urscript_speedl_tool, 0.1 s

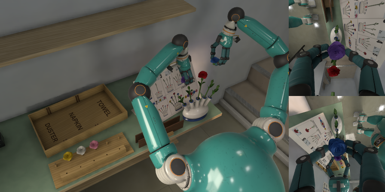R 351 762 1039, -22 97 -7, 34 1 -94, 40, tips 0 -29 145, 12 28 146, -12 29 146. L 200 840 987, 21 97 9, -36 -1 93, 40, tips 0 29 145, 12 -28 146, -12 -28 146. Base. Camera 1159, -1 70 72, 100 1 0

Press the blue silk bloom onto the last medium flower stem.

speedl(in_tool([0.038, 0.000, 0.073, 0.00, 0.00, 0.00]), a=5) # right
rq_move(204) # right
set_thumb([0.000, 0.000, 0.000]) # right
set_index([0.000, 0.000, 0.000]) # right
set_middle([0.000, 0.000, 0.000]) # right
speedl(in_tool([-0.032, -0.001, 0.058, 0.13, -0.24, 0.06]), a=5) # left
rq_move(204) # left
set_thumb([0.000, 0.000, 0.000]) # left
set_index([0.000, 0.000, 0.000]) # left
set_middle([0.000, 0.000, 0.000]) # left
set_base([0.000, -0.003, 0.00])
